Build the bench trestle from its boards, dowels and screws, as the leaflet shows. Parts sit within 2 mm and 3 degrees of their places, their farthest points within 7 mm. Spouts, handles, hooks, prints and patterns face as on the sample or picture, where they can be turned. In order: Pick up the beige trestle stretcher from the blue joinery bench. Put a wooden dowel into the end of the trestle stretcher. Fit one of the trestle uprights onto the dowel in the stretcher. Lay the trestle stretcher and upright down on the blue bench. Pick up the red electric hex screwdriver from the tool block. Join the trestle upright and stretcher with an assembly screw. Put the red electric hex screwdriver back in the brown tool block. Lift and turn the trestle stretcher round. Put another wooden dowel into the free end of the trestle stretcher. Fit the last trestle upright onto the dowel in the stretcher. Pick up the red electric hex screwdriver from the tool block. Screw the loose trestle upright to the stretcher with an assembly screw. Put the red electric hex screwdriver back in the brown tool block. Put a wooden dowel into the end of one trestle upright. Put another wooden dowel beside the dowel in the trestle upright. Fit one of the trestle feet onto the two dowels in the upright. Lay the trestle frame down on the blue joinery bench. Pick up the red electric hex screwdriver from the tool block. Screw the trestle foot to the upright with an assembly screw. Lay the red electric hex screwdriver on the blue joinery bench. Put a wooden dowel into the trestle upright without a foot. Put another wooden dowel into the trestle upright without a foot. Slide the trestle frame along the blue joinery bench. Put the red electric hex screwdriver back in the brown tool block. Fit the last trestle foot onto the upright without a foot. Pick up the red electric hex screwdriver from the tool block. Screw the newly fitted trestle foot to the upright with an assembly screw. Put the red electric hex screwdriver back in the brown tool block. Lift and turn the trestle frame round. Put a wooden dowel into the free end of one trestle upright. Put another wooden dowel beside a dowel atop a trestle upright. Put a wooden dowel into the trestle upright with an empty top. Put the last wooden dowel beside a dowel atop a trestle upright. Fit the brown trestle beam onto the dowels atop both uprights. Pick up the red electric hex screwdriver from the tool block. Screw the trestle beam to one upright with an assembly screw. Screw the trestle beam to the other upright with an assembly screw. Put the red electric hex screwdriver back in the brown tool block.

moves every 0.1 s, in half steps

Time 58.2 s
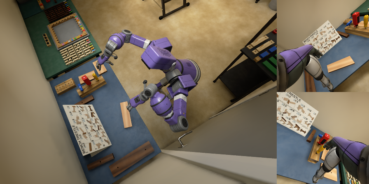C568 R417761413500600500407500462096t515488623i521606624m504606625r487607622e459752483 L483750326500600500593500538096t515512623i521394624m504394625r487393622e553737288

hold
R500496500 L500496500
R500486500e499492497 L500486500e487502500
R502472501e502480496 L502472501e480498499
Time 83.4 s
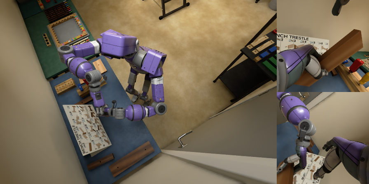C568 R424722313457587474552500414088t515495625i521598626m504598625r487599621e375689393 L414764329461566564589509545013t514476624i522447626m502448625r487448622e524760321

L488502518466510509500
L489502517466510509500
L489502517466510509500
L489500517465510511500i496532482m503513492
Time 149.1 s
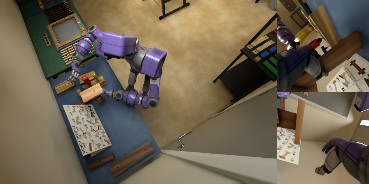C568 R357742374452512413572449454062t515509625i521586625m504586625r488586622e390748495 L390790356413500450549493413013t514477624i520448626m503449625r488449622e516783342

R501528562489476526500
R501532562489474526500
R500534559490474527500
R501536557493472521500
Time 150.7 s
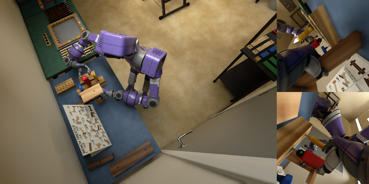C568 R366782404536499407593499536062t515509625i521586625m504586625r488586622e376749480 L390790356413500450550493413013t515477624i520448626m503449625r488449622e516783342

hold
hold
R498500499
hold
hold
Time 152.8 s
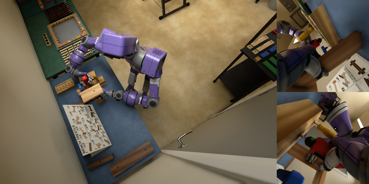C568 R373783383537500407593500537029t515523625i521567625m504567625r488566622e373755472 L390790356413500450549493413013t515477624i520448626m503449625r488449622e516783342

Rt500505500i500495500m500495500r500494500
Rt500505500i500495500m500495500r500494500
Rt500506500i500495500m500495500r500494500
Rt499500500i500499500m500495500r500494500
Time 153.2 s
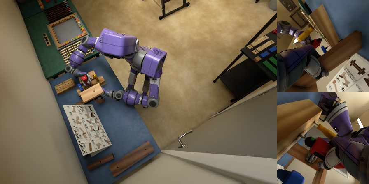C568 R373783383537500407593500537018t515529625i521563626m504561625r488559622e373755472 L390790356413500450549493413013t515477624i520448626m503449625r488449622e516783342

Rm500495500r500494499
Rm500495500r500494499
Rm500495500r500500499
Rm500495500
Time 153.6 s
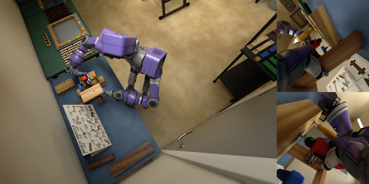C568 R373783383537500407593500537017t515526625i521563626m504554625r488555621e373755472 L390790356413500450549493413013t515477624i520448626m503449625r488449622e516783342

Rt500504500i500498500m500500499r499500500
Rt501511498i500495499m500499499
Rt502517495i499490497m500498498r500499500
Rt502519494i499488496m500496498r501496498
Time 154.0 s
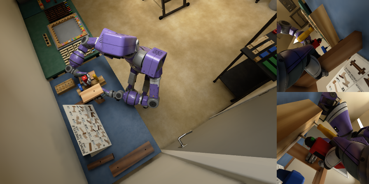C568 R373783383537500407593500537008t515533623i521560625m504552624r487556622e373755472 L390790356413500450549493413013t515477624i520448626m503449625r488449622e516783342

R500496500t501515495r501495498
R500480500t500512497
R500456500 Li498534480m502513493r500506497
R500434500
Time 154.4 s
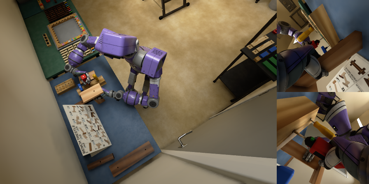C568 R373777383537500407593500537006t515534623i521559624m504550623r488554621e373752474 L390790356413500450549493413013t515477624i520448626m505449625r487450622e516783342

R500420500
R496414500500502500500 Lm499509496
R487412500500504500500 Lm498507496
R470412502500512500500
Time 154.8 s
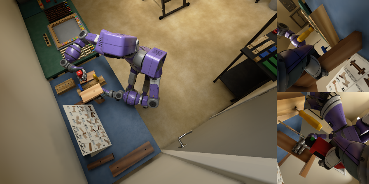C568 R371758383534501406594500534006t515534623i521559624m504550623r488554621e372744478 L390790356413500450549493413013t514476624i520448626m505448625r486449622e516783342

R451412503500522500500 Lm500510494
R435426504498528499500 Lm500511494
R423444504498532499500
R417470503500536500500
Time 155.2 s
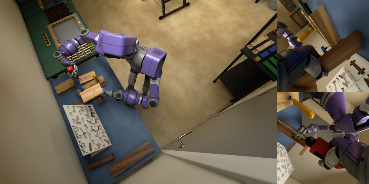C568 R356744384514500401599500514006t515533623i521559624m504550623r488554621e374744480 L390790356413500450549493413013t514476624i520448626m503448625r486449622e516783342

R414494504500538500500 Lm502513493
R415518502500538500500
R415532502500536500500 Lm503514492
R415542502500536500500 Lm504515491
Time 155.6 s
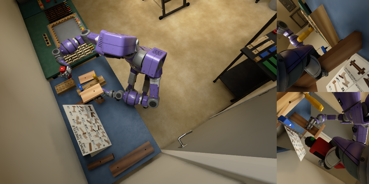C568 R336748385487499401599500487006t515533623i521559624m504550623r488554621e374746481 L390790356413500450549493413013t514477624i520448626m503449625r486450622e516783342

R415546502500538500500
R415548502500538500500e499508493 Lm502512493
R416548501502538501500
R423546500503534499500
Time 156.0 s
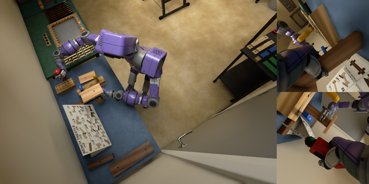C568 R317759386461499408592500461006t515533623i521559624m504550623r488554621e374748479 L390790356413500450549493413013t514477624i520448626m505448625r486450622e516783342

R432546500501530498500t499513496i500492497 Lm500511494
R460542499500518500500
R487540500
R498524499t499512496i499494498r501496498 Lm504514491
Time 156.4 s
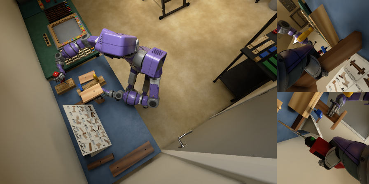C568 R310768386451499413587499451005t515534623i521558623m504550623r488554621e374752475 L390790356413500450550493413013t514477624i520448626m501449625r486450622e516783342

R501508498503502499500
hold
Ri500494499r500498499
hold
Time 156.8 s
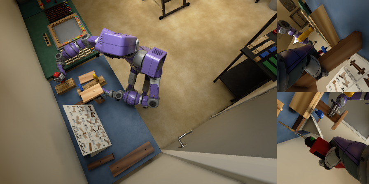C568 R310768386450500413587500450005t515535623i521559624m504550623r488553620e374752475 L390790356413500450550493413013t514477624i520448626m502449625r486450622e516783342

R501506503
R500512504
hold
hold
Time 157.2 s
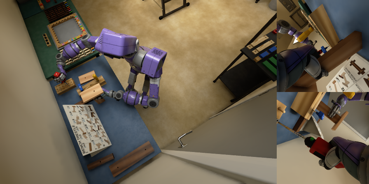C568 R310770386450500413587500450005t514535623i521559624m504550623r488553620e374753475 L390790356413500450550493413013t514477624i520448626m502449625r486450622e516783342

R500504500
R500508500
R500510500
R500510500
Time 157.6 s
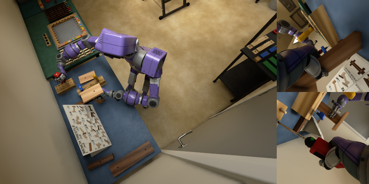C568 R310771386450500413587500450005t513534622i521559624m504550623r488553620e374753474 L391790356413500450550493413013t514477624i520448626m502449625r486450622e516783342

hold
hold
R500500500t502511497i500492497 Lt504450476m503513492
R500492500
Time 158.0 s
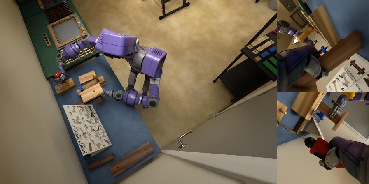C568 R310771386450500413587500450005t513534623i521558624m504550623r488553620e374753475 L390790356413500450549493413013t514477624i520448626m503449625r486450622e516783342

R500486500
R500482500 Lm502512493
Ri499494499
hold
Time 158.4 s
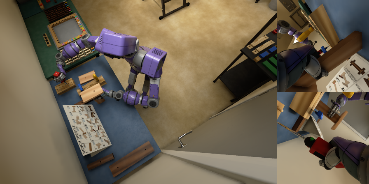C568 R310768386450500413587500450005t514534623i521558624m504550623r488553620e374752475 L390790356413500450549493413013t514477624i520448626m503449625r486450622e516783342

hold
R503504499
R505508498
R503508499
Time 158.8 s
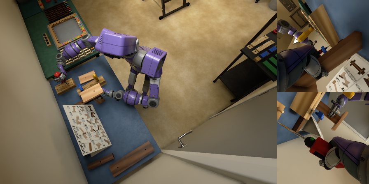C568 R310770386450500413587500450005t514534623i521559624m504550623r488553620e374753475 L390790356413500450549493413013t514477624i520448626m503449625r486450622e516783342

hold
R500504500
R501508498
R500512500
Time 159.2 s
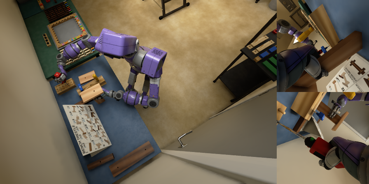C568 R310771386450500413587500450005t514534623i520559624m504550623r488553620e375753475 L390790356413500450549493413013t514477624i520448626m503449625r486450622e516783342

R500512500
hold
hold
R499502502t503510497
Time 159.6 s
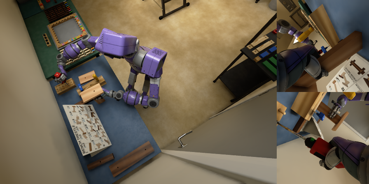C568 R311771386450500413587500450005t512534622i520559624m504550623r488553620e374753475 L391790356413500450550493413013t514477624i520448626m503449625r486450622e516783342

R499494502
R500486500
R500482500
R500486500
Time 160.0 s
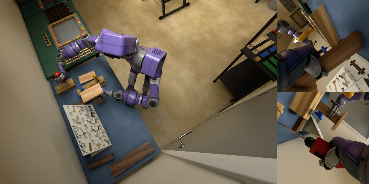C568 R310768386450500413587500450005t515534622i520559624m504550623r488552619e374752476 L390790356413500450549493413013t514477624i520448626m503449625r486450622e516783342

hold
hold
hold
R499504502
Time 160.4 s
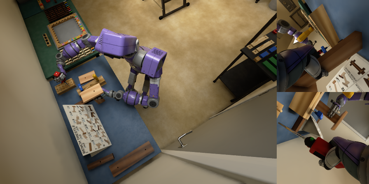C568 R310768386450500413587500450005t515534622i520559624m504550623r488552619e374752476 L390790356413500450549493413013t514477624i520448626m503449625r486450622e516783342

R498510504 Lm501511494r502507497
R498508504
R499502502 Lm502512493
R500502500 Lm504514492
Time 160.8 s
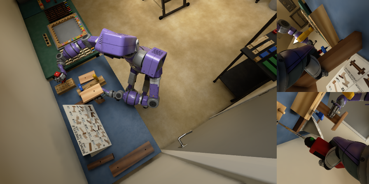C568 R310770387450500413587500450005t515534622i520559624m504550623r488552619e375753476 L390790356413500450549493413013t514477624i520448626m501449625r486450622e516783342

R500506500
R500508500
R500508500 Lm502512493
R500510500
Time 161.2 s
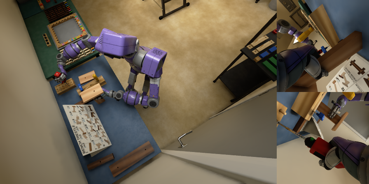C568 R310771387450500413587500450005t514534622i520559624m504550623r488552619e375753475 L391790356413500450549493413013t514477624i520448626m503449625r486450622e516783342

R500512500
R500512500t502510498i500492497
hold
R499502502
